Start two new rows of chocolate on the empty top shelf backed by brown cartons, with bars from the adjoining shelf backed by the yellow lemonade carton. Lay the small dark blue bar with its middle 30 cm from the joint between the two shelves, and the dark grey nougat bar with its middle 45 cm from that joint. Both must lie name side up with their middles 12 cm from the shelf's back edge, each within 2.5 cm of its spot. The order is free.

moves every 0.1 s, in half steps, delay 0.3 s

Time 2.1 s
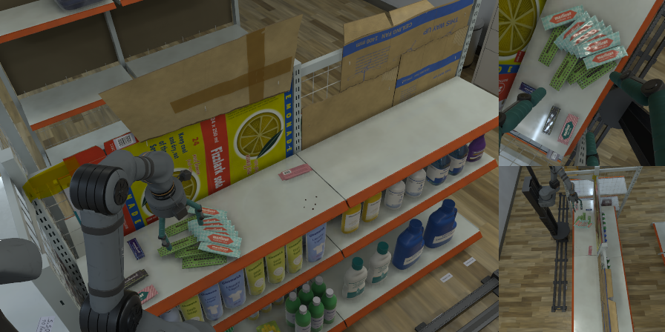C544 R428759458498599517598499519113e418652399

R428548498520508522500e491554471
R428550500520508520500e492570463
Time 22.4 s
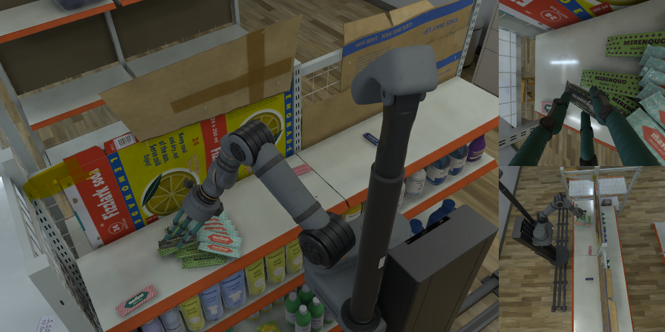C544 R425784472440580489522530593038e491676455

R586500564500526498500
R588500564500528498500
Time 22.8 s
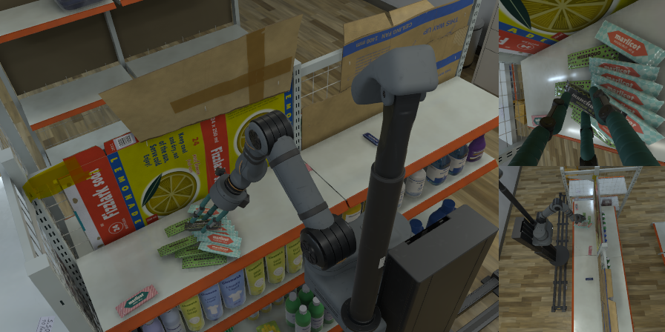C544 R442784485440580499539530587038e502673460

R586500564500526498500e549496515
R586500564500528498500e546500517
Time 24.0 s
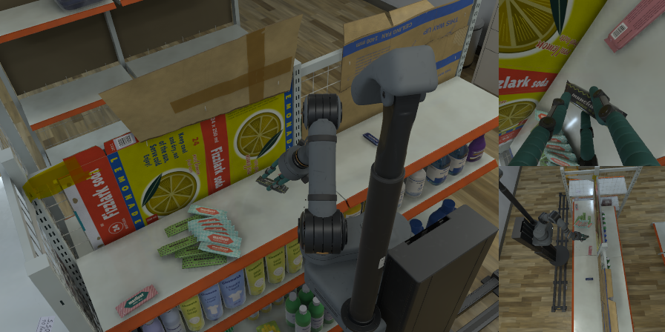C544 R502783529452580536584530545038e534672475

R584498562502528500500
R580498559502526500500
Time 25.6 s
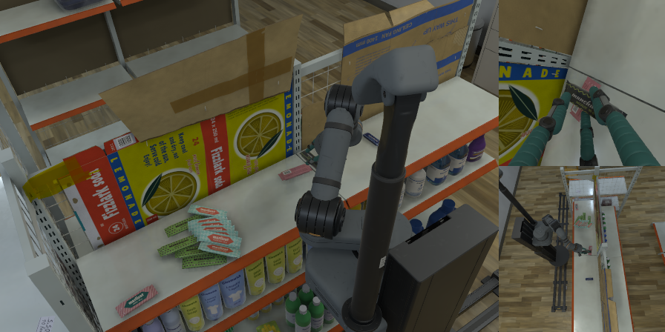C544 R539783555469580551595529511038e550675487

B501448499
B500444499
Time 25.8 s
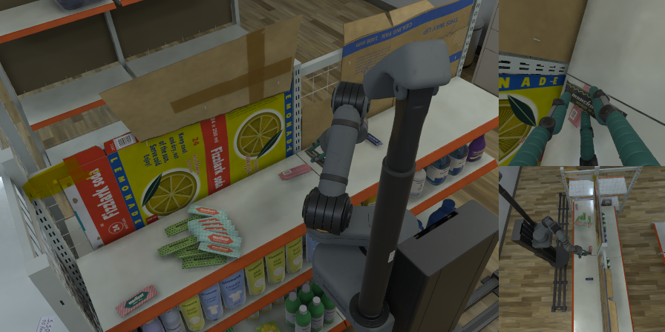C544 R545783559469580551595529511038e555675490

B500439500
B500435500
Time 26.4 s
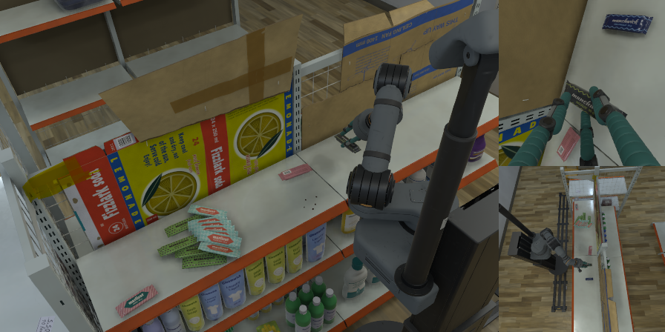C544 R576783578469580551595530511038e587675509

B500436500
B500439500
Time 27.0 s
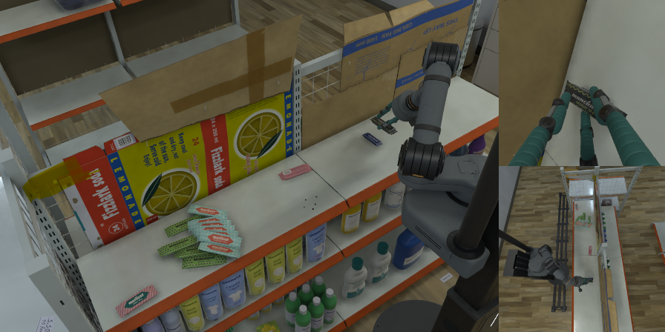C544 R614783601469580551595530510038e625675532

B500471500
B500479500
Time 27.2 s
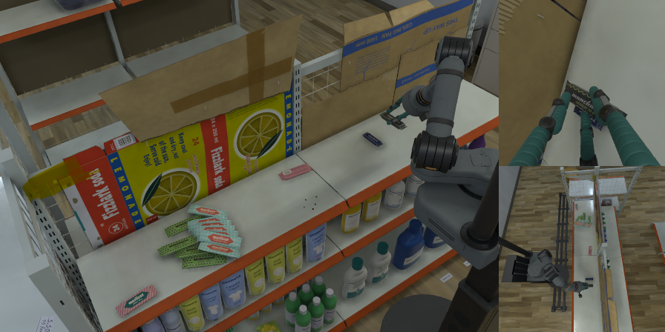C544 R622783606469580551595530511038e635675539

B500488500
hold
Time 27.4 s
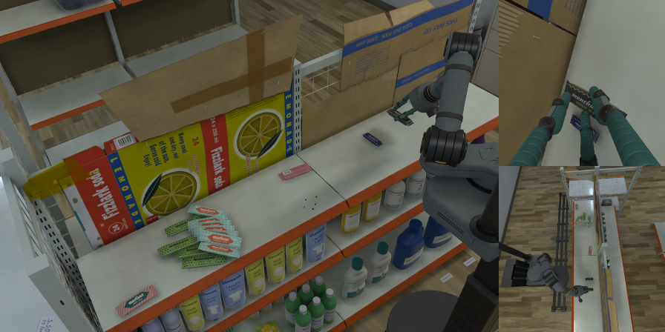C544 R632783612469580551595530510038e642675543

hold
R495516506 B500500500
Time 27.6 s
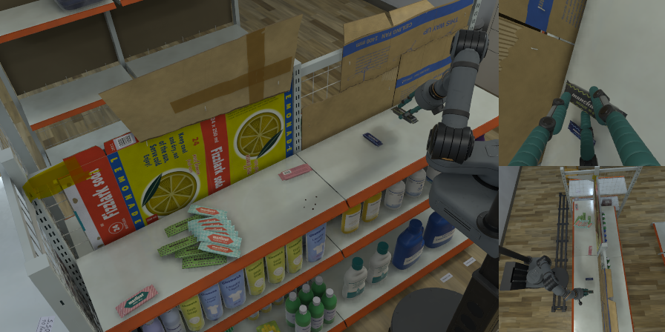C544 R636783614469580551595530510038e646675546

R496536516
R500550522
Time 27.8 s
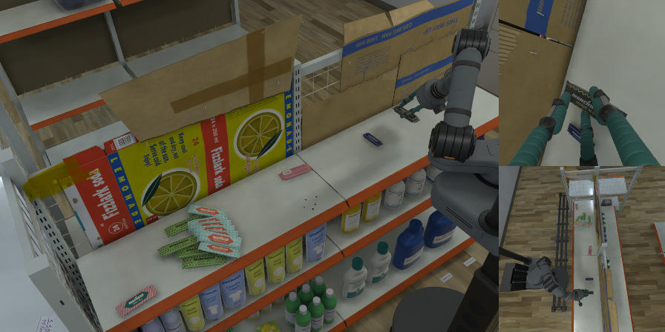C544 R637783615469580551595530510038e647675546

R498552522
R497546514
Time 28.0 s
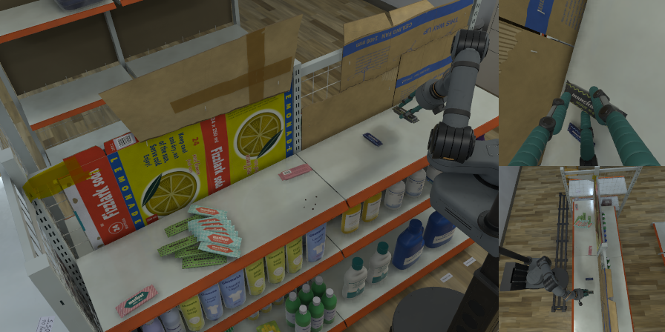C544 R636784615469580551595530510038e647676547

R497538508
R500532504
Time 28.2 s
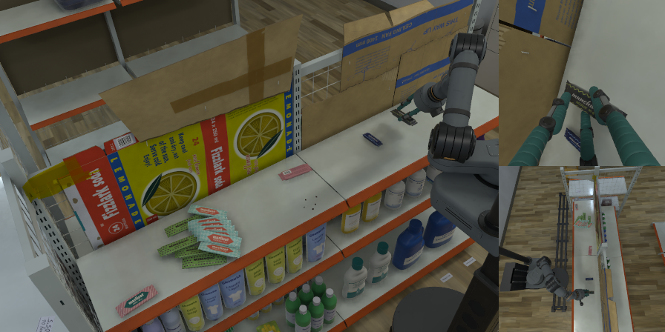C544 R636790618469580551595530510038e648681550

R502528502
R500516500
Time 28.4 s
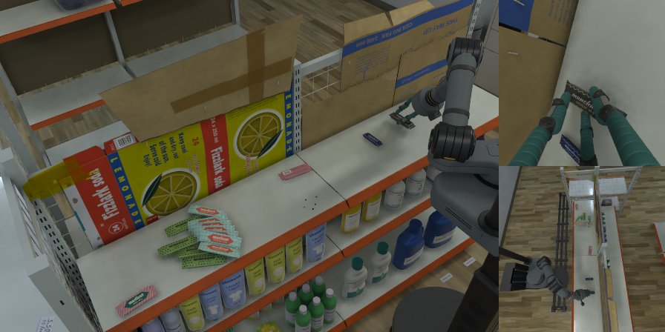C544 R636796619469580551595530511038e648685553

hold
hold
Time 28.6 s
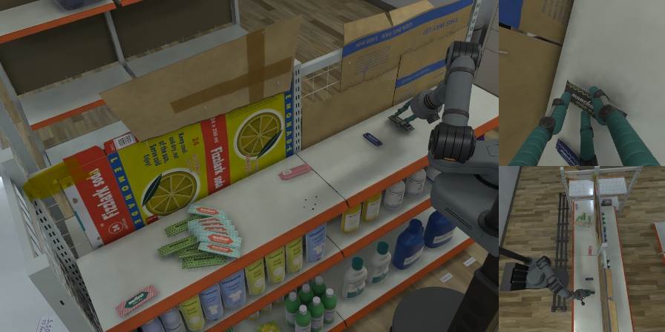C544 R636799620469580551595530510038e648689554

hold
hold
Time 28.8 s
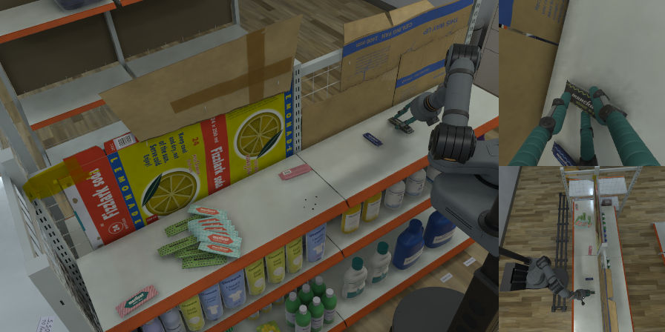C544 R636801620469580551595530510038e648691554

R500500500500498500500
R500500500500498500515
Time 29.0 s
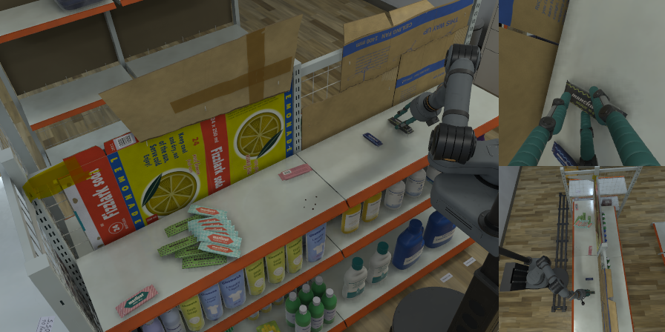C544 R636801620469580551595530510038e648691554

hold
hold
hold
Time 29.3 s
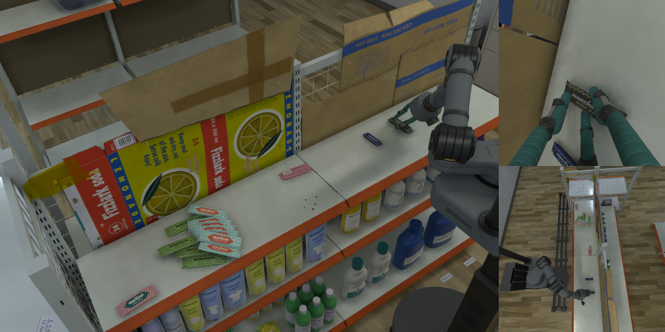C544 R636801620469580551595530511038e648691554

hold
hold
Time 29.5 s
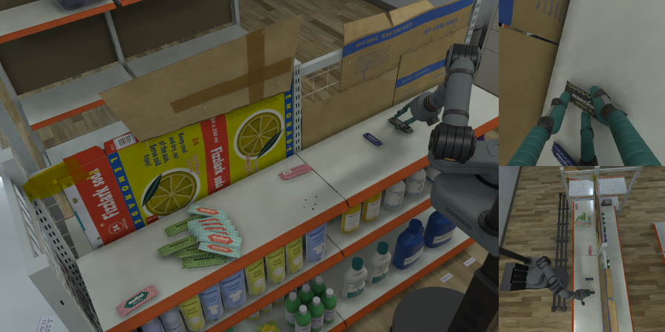C544 R636801620469580551595530511044e648691554

R500488498500500500503
R502468496
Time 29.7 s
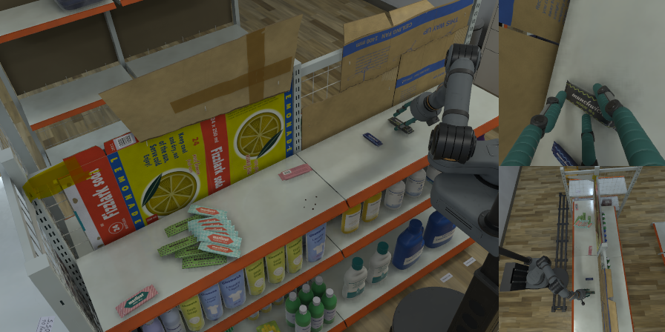C544 R636801620469580551595530511053e648691554

R507446489500500500515
R514428477
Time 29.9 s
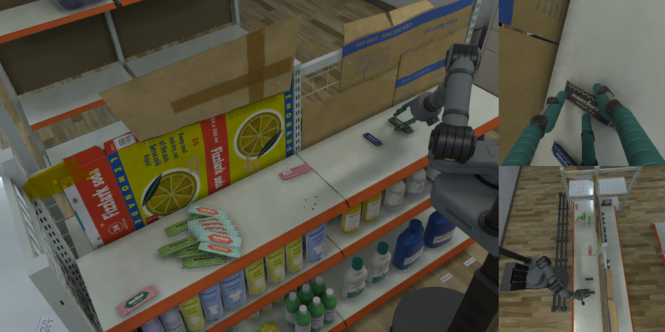C544 R636801620469580551595530511053e648691554

R524422462500500500534
R534426447
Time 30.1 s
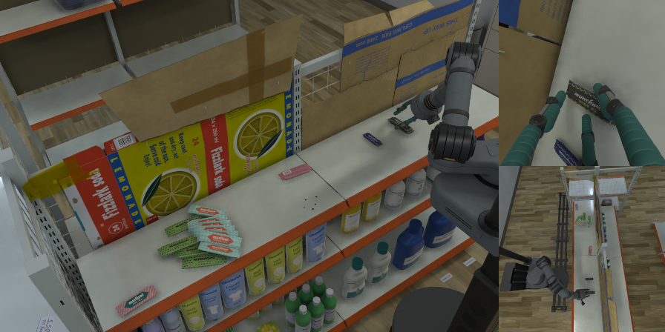C544 R636798620469580551595530511056e648688553

R539434438498500502540
R539440438498500502540
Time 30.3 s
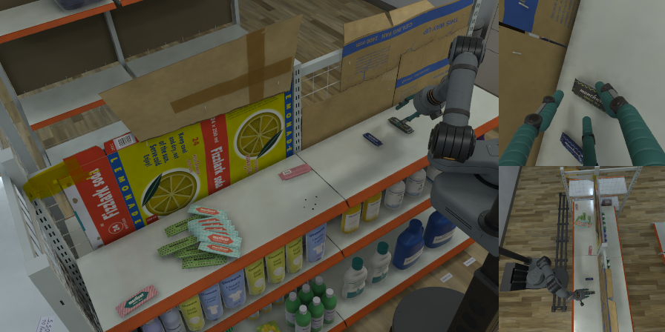C544 R637790617469580551595529511067e649681550

R534448445498498500535
R525462458
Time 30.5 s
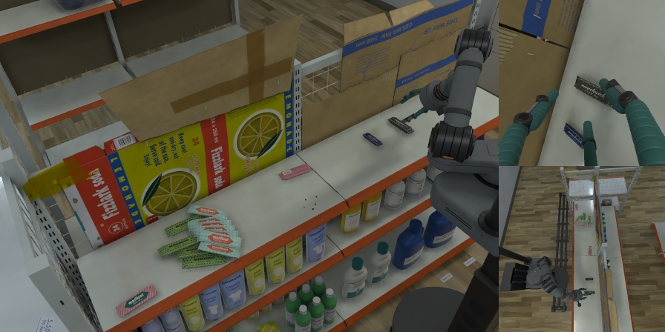C544 R641782612470580552595529511084e650673544

R515476473
hold
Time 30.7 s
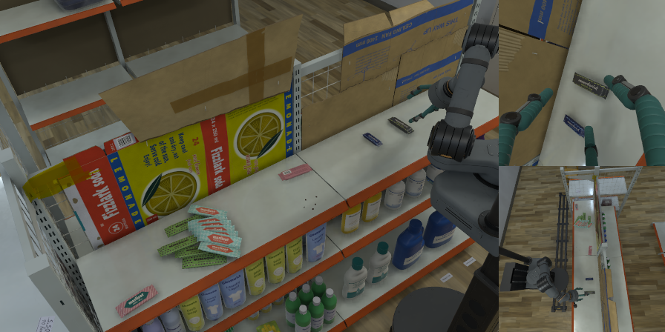C544 R645775605469580552595530510102e651666538

R502500498
hold
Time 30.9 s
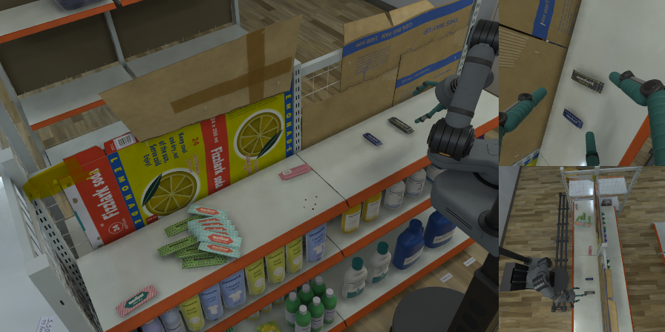C544 R648770600469580551595529511120e652662534

hold
hold
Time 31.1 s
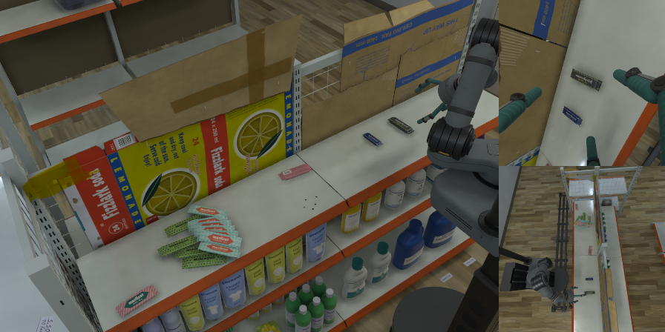C544 R649769598469580551595529511128e652661533

hold
R502500502
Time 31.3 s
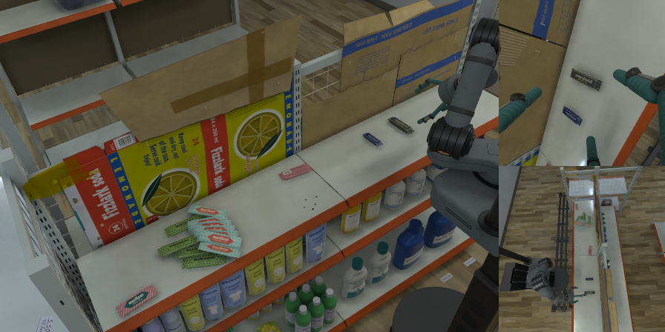C544 R649769599469580551595530511128e652661533

hold
hold
hold
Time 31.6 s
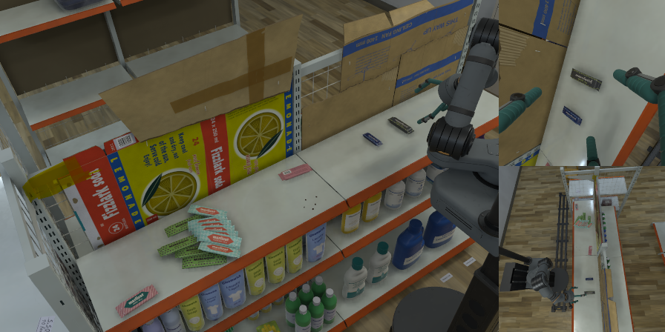C544 R649769599469580551595530511128e652661533

hold
hold
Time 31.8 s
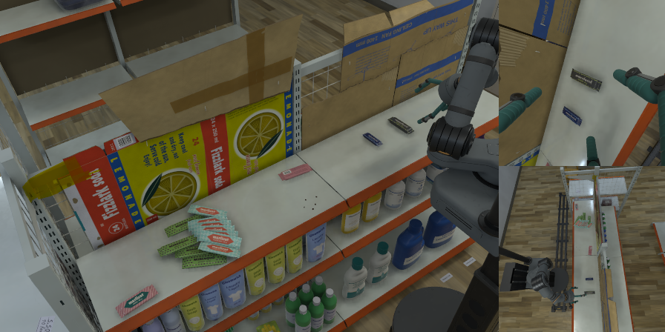C544 R649769599469580551595530511128e652661533

hold
hold
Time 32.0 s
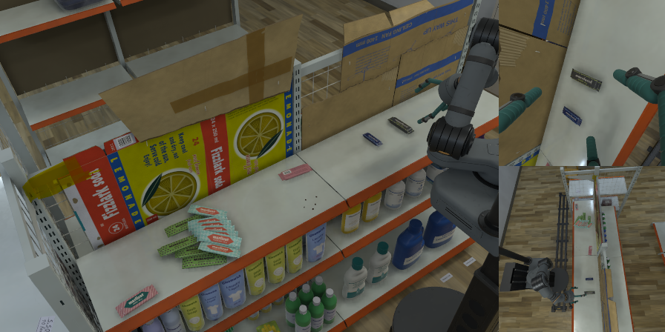C544 R649769599469580551595530511128e652661533

hold
hold
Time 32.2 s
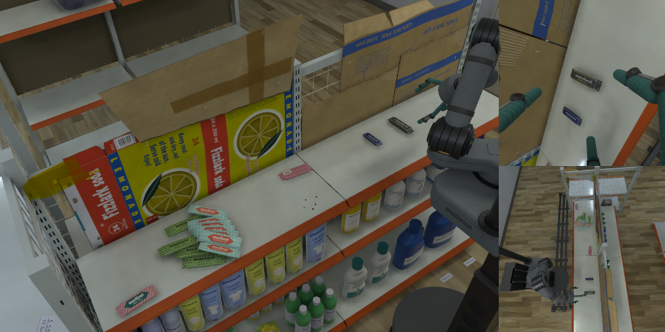C544 R649769599469580551595530511128e652661533

hold
hold
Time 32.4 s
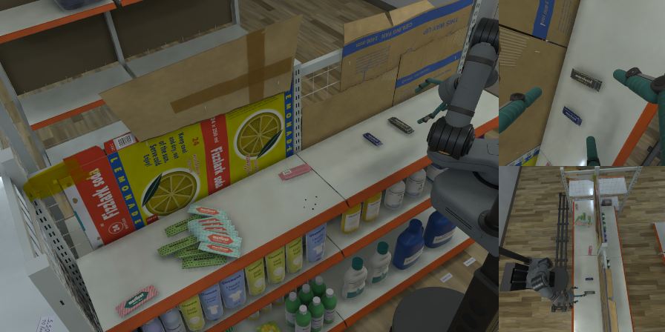C544 R649769599469580551595530511128e652661533

hold
hold
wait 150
done
